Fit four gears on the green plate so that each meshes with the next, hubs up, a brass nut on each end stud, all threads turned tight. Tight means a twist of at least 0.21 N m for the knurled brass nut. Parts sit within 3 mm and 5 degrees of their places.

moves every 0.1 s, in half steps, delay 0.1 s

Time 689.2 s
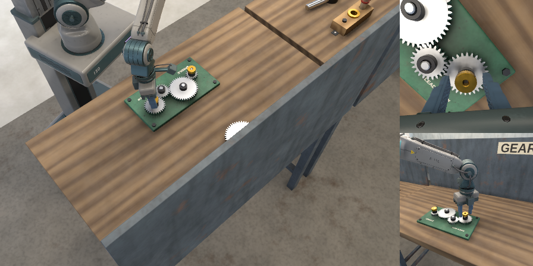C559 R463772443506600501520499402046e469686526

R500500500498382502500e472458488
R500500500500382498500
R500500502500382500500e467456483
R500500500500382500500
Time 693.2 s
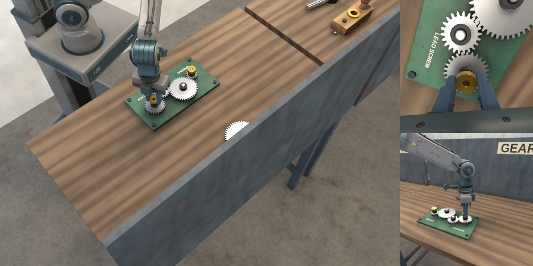C559 R463772443500600500590500456029e463677524

R498504500500628500500e537556516
R498504500502626502500
R498504500502626502500
R498504500502626502500e529552508
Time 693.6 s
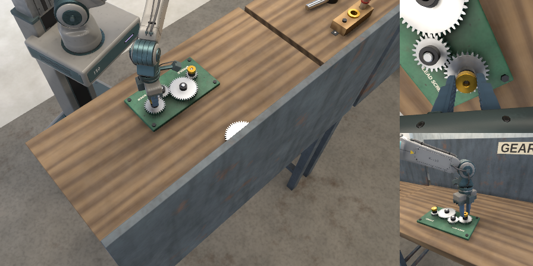C559 R463772443500600500510500401029e471689528

R500504500502628502500
R500504500502626502500e527556506
R500504500502626502500
R500504500502618502512e520548502
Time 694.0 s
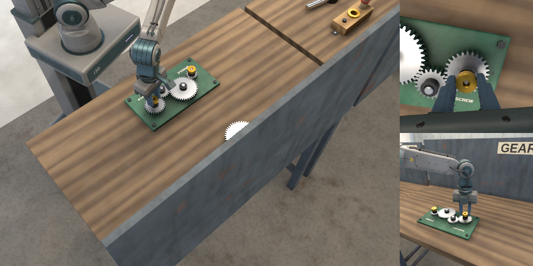C559 R463772443500600500429500430029e476700529

R500504500502580500500
R500504500500528500500
R498500500500460500500
R498500500500406500500e486468497
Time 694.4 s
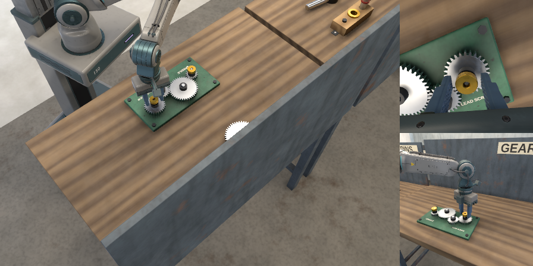C559 R463773443500600500414500448041e477702529

R500500500500380498500
R500500500498374498500e480458496
R500498500498374498500
R500500500498374500500e477456493
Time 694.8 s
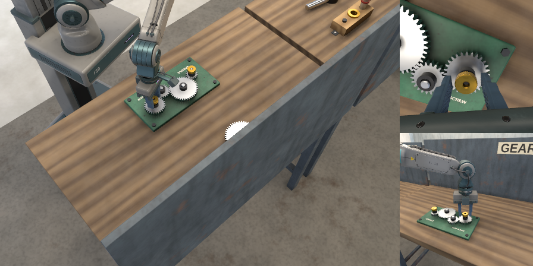C559 R463773443500600500485500401041e473693528

R500500500500376500500
R498500500500376500500e474454488
R500498500500374498500
R500500500500374498500e468452485
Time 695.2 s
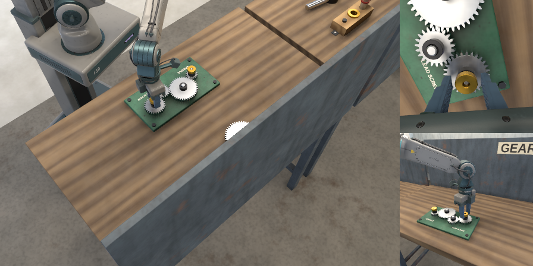C559 R463772443500600500568500427041e467683526

R500500500498374498500
R500500500498376500500
R500498500498376500500e462454478
R500498500500376500500
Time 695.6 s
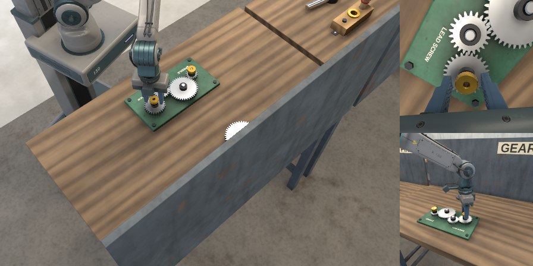C559 R463772443500600500600500507041e459672521

R500500500500374500500e459460473
R498500500500374498500
R500500500500376498500e457464471
R500498500500376500500
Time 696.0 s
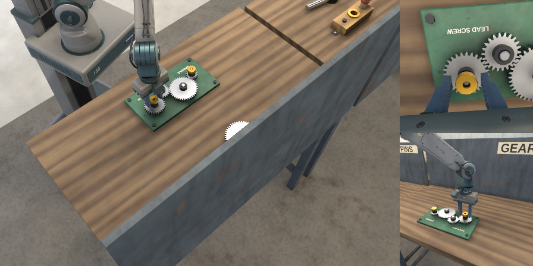C559 R463773443500600500565500576041e452666517

R500500500498374500500
R500498500498374498500e457472471
R500498500500376498500
R502500500500376500500
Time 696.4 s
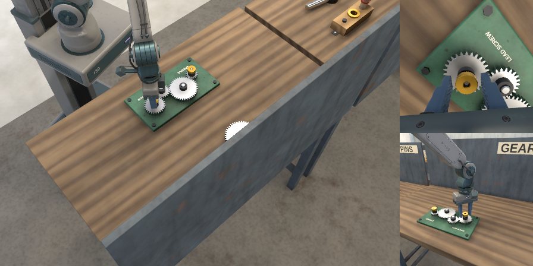C559 R463772443500600500482500598041e443659510

R500500498500376500500e465482472
R498498498498376500500
R500500500498376500500
R500500500500382500500e472490478
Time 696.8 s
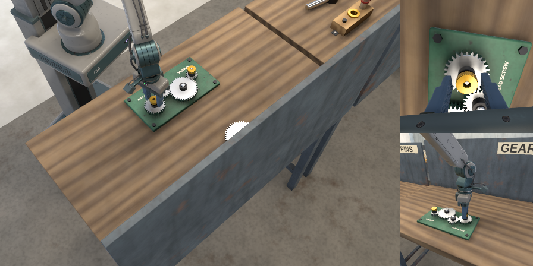C559 R463772443500600500407500537041e434655503

R498500500500424500500
hold
R500500502500496500500
R500500500
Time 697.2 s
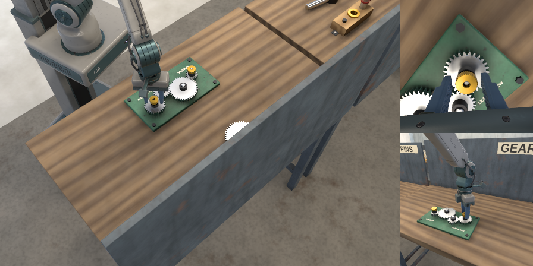C559 R463772443500600500400500504041e432654501

R500500500500500500460
R500500500500504500500
R500500500500514500500
R500500500500554500500
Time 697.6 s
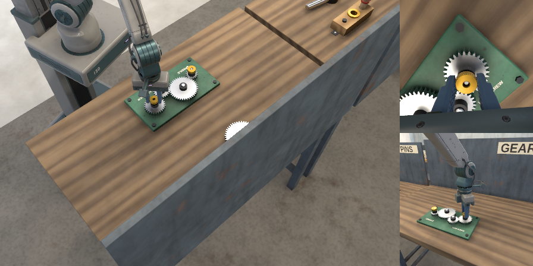C559 R463772443500600500400500506029e432654501

R500500500500596500500e526508520
R500502500500620500500
R500502500500624500500e537516528
R500502500502624500500
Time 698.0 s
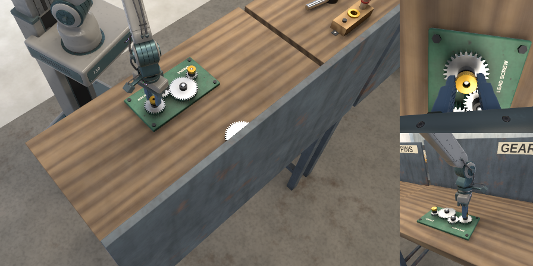C559 R463772443500600500426500567029e436655505

R500502500502626500500e539522529
R500502500502626500500
R500502500502624502500e544528532
R500502500502624502500
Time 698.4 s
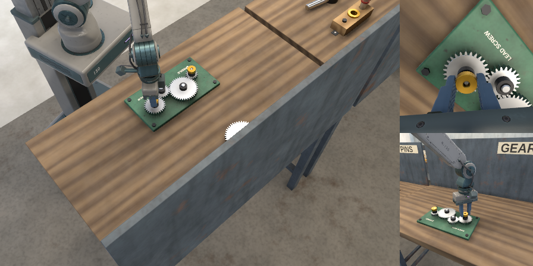C559 R463772443500600500506500600029e443659511

R500502500502626502500e548536533
R500502500500626500500
R500502500500626502500e549542531
R500502500500626502500
